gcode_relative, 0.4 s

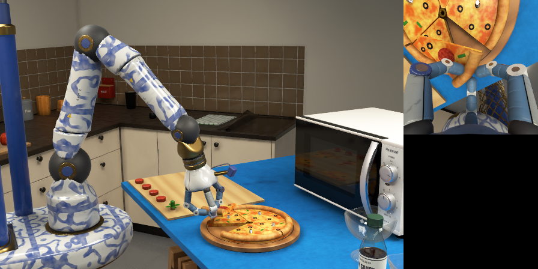R 390 -196 69, 27 -1 -96, -89 -39 -24, 18, tips 0 -20 132, 12 9 131, -13 9 131. Base. Camera -159 -1321 579, 41 88 -22, 90 -43 -2

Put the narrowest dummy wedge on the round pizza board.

G91 G1 X0.0 Y-3.4 Z-14.9 A5.9 B0.5 C-21.3 S2.9
